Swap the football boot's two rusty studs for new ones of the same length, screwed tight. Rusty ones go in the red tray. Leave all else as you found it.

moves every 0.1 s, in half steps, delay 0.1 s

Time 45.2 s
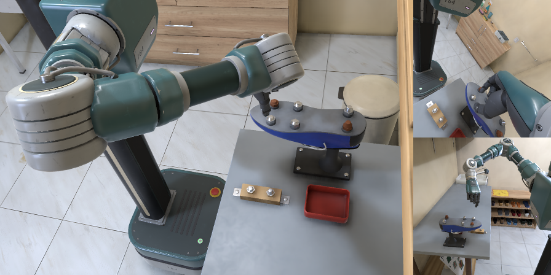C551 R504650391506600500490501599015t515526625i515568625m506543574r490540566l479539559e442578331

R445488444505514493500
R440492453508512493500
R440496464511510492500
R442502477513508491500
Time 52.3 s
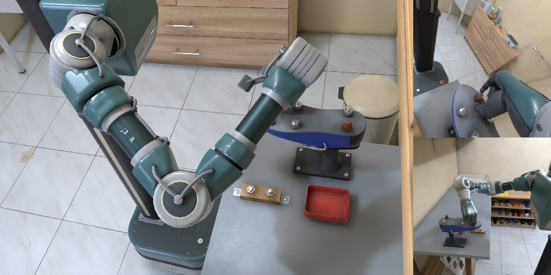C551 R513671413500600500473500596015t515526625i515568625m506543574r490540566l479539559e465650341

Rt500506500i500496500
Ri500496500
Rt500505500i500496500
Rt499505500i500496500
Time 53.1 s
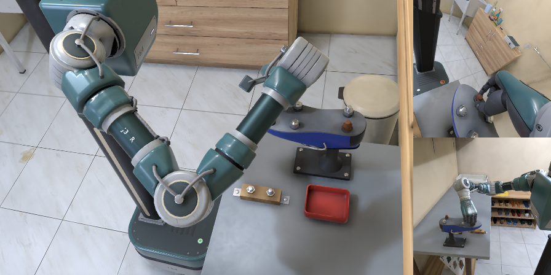C551 R513671413500600500469500595007t515530625i515561626m506543574r490540566l479539559e465650342

R498500501498472501500t504532487i505475488m500500497l500500497
R498498501498470501500t503533485i505472486m500500497r500500497l501500497
R497498504500468500500t502532486m500500497r500500497l501501498
R497498504500468500500m500500497r500500497l501501498e520488512
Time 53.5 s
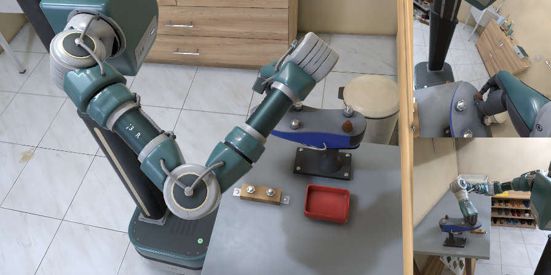C551 R513672413500600500452500588003t518534624i516561625m507543571r490540563l479539557e469649344

R495498503500470500500m500500497l500500498e522476506
R495498503498470501500t498531486m500500497r500500497l500500498e522464502
R495498503498468501500e522460502
R495498503500460500500m500500497r500501497l500501498e527454508
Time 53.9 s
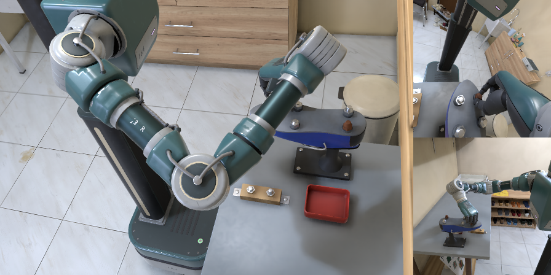C551 R513671413500600500435500576003t520534624i516560625m507544567r490540560l479540554e473645346

R494498501500452500500e531446511
R496498500500440500500t496531486i505471486m500500497r500501498l500501498e537438519
R496498502498434501500e541430526
R496498502498430501500e539426529
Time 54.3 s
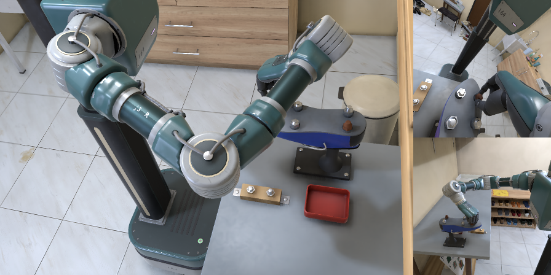C551 R513672413500600500413500549003t514534624i517561625m507544564r490541557l478541552e479635348

R497498504500430500500t505530487m500501499r500501499l500501499e536424533
R498498505500428500500e533424537
R498498505500432500500t508530487
R497498504498456501500
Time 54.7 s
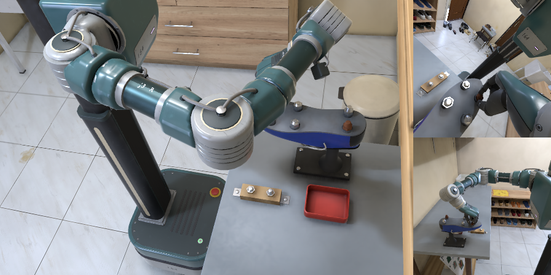C551 R513672413500600500400500503003t511535624i517560625m507544563r490542556l478542551e486620354

hold
Rt508531487r499501499
hold
hold
R497498504500476500500t508527489i503476489
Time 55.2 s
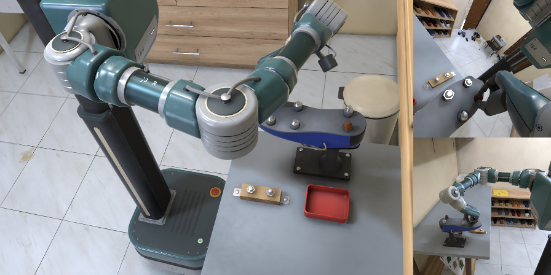C551 R512672413500600500401499489003t512534624i517560625m507545563r490543556l478542551e488618357

R497498504500450500500t508523491i502479491
R497498504500420500500t508521492i502481492
R497498504500402500500t506520493i503483493e514344560
R498498501500390500500t503518494i503483494e510338561
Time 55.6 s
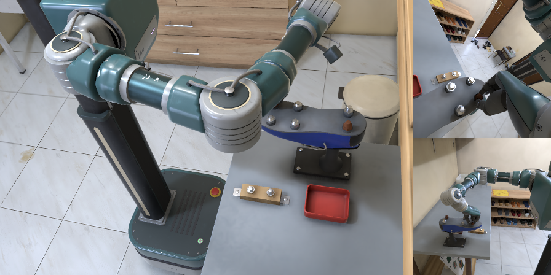C551 R512672413500600500408500460004t516534625i515561625m507545563r489543556l478542551e490617360

R501496497499386498500t498517494i503484494e498368551
R499498498498384501500t498515495e492432527
R501498497498388501500i502484495
R502498499500388500500t500515495
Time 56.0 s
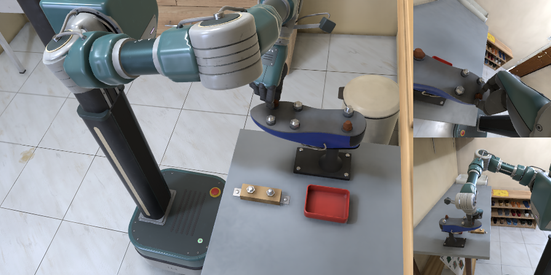C551 R512672413500600500461500408004t517534624i515562625m507545563r489543556l478542551e491592370

R500498500500390500500t501515495e477470474
R500498500500390500500
R501498502500390500500
R501498502500388500500i502486495e456496426
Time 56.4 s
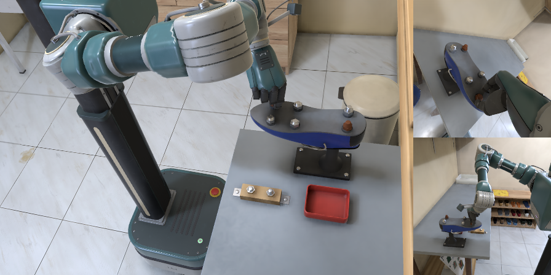C551 R512671413499600500536500407004t515533625i515561625m507545563r489543556l478542551e487586366

R501498502499388498500
R502500504499388498500
R502500504500388500500
R502498504500388500500e411504412
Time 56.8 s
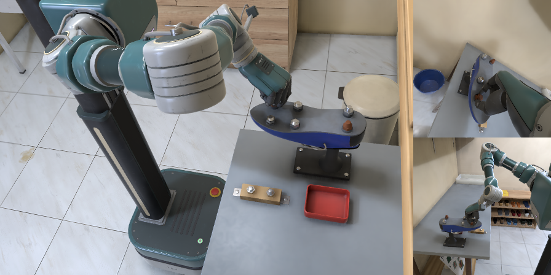C551 R512672412499600499591500459004t516533625i515561625m507545563r489543556l478542551e477585350

R502498504502392499500
R500498504502408499500e429512441
R500500504503430501500e453516459
R501500506503460501500
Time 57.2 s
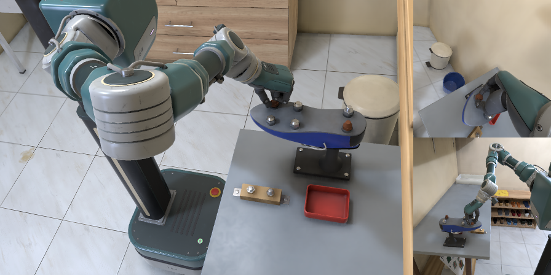C551 R512671412500600499596500529004t516533625i515561625m507545563r489543556l478542551e461586336

hold
hold
R500500504500500500500
hold
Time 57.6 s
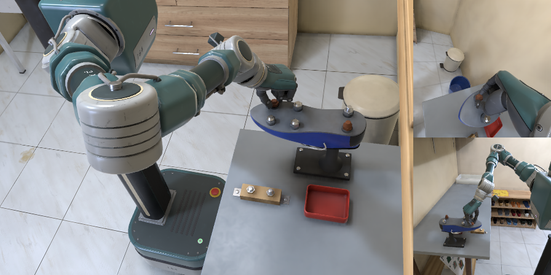C551 R513671412500600500589500546005t516533625i516560625m507545563r489543556l478542551e458587334

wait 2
R500498504500502500500t501508498i501493498
Rt500501500i500499500
Rt500499500i500501500
R498500505500506500500t500499500i500502500
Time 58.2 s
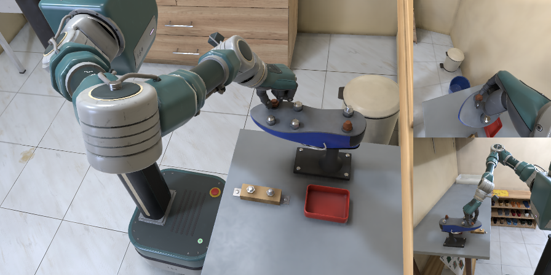C551 R513671412500600500589500546007t515531625i515561625m507545563r489543556l478542551e458587334

R497500504500526500500t501499500i500503500
R498500501500550500500t501499499i500503500
R498500501500582500500t500495499i499505500m500500502r500499504l500498503
R499500503500604500500m500499507l500499503e575502559
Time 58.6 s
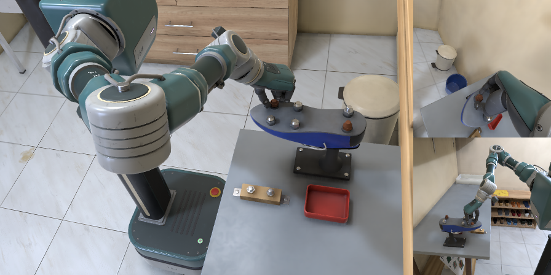C551 R513671412500600500597500525010t516529625i516564625m507545563r489543556l478542551e460589335

R498500505499616498500t500497500m500500506r500498507l500499503
R499498503497618499500i500501500m500500503l501499505
R496500502498620501500t500501500m499500502r500500504e581506595
R496500500498620501500m499500502r500500502
